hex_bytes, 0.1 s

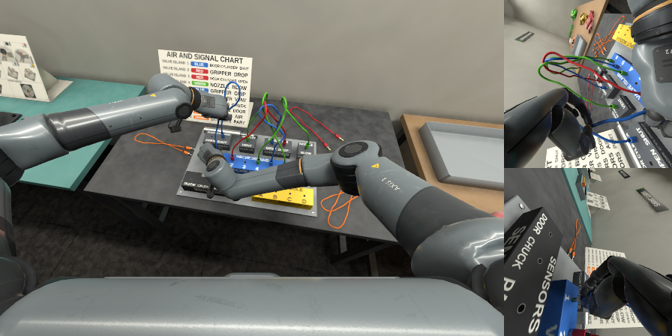R -136 621 455, 24 76 60, -80 -19 56, 3, tips 13 37 122, 24 52 124, 6 62 126, -13 51 121. L -113 491 533, 0 83 55, -100 1 -1, 0, tips 18 -37 108, 24 -51 110, 6 -45 64, -14 -42 56. Base. Head 0 57. Camera 715, 0 84 54, 100 0 0

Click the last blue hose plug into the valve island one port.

7F2809810800800800FFF8068117FF8008008008008008008007C77E1800800800800800800FFF800800800800800800800800800800800800800800800800800
